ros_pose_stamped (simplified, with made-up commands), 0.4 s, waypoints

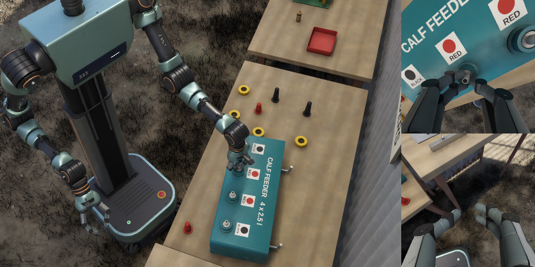R 402 -321 172, 63 -16 -76, -25 -97 -1, 26, tips 0 -22 146, 12 21 147, -12 21 146. L 585 230 170, 2 6 -100, -7 -100 -6, 2, tips 0 9 145, 12 -13 147, -12 -7 146. Base. Camera 1172 -494 1685, -43 39 -81, 70 71 -3
right_pose: {position: {x: 0.4019, y: -0.3208, z: 0.1716}, orientation: {x: 0.931, y: -0.120, z: 0.342, w: 0.041}}
right_gripper: {position: 0.0260}
right_thumb: {thumb_x: 0.0000, thumb_y: -0.0222, thumb_z: 0.1458}
right_index: {index_x: 0.0115, index_y: 0.0207, index_z: 0.1470}
right_middle: {middle_x: -0.0115, middle_y: 0.0211, middle_z: 0.1464}
left_pose: {position: {x: 0.5849, y: 0.2300, z: 0.1701}, orientation: {x: -0.999, y: 0.033, z: -0.010, w: 0.032}}
left_gripper: {position: 0.0017}
left_thumb: {thumb_x: 0.0000, thumb_y: 0.0090, thumb_z: 0.1453}
left_index: {index_x: 0.0115, index_y: -0.0131, index_z: 0.1466}
left_middle: {middle_x: -0.0115, middle_y: -0.0066, middle_z: 0.1460}
base: {forward: 0.0000, left: 0.0000, turn_left: 0.000}

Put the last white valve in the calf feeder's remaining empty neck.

right_pose: {position: {x: 0.4023, y: -0.3207, z: 0.1715}, orientation: {x: 0.931, y: -0.119, z: 0.342, w: 0.042}}
right_gripper: {position: 0.0264}
right_thumb: {thumb_x: 0.0000, thumb_y: -0.0219, thumb_z: 0.1457}
right_index: {index_x: 0.0115, index_y: 0.0213, index_z: 0.1470}
right_middle: {middle_x: -0.0115, middle_y: 0.0212, middle_z: 0.1463}
left_pose: {position: {x: 0.5854, y: 0.2306, z: 0.1733}, orientation: {x: -0.999, y: 0.040, z: -0.010, w: 0.033}}
left_gripper: {position: 0.0071}
left_thumb: {thumb_x: 0.0000, thumb_y: 0.0124, thumb_z: 0.1455}
left_index: {index_x: 0.0115, index_y: -0.0161, index_z: 0.1469}
left_middle: {middle_x: -0.0115, middle_y: -0.0096, middle_z: 0.1462}
base: {forward: 0.0001, left: 0.0000, turn_left: 0.000}
